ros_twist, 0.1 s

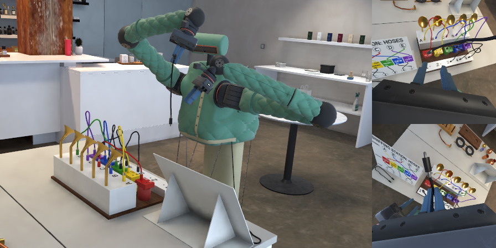R 641 363 620, 51 3 -86, 64 -68 36, 5. L 560 376 446, 58 -27 -76, -42 -91 0, 34. Base. Camera 1754 1642 780, -66 -71 -25, -74 67 6

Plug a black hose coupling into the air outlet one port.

right_twist: {linear: {x: 0.000, y: 0.000, z: 0.000}, angular: {x: 0.00, y: 0.00, z: 0.00}}
right_gripper: {position: 0.000}
left_twist: {linear: {x: 0.000, y: 0.000, z: 0.000}, angular: {x: 0.00, y: 0.00, z: 0.00}}
left_gripper: {position: 0.034}
cmd_vel: {linear: {x: 0.000, y: 0.000}, angular: {z: 0.00}}
